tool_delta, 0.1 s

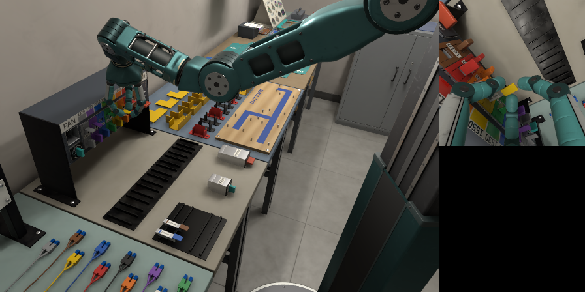R -227 479 826, -2 100 1, 9 1 -100, 21, tips 0 -20 153, 16 9 152, -16 9 152. Base. Camera 684, 4 58 82, 100 -7 0

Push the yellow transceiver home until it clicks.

R506504501504495504502t500500500i500499500m498501501 B500500500
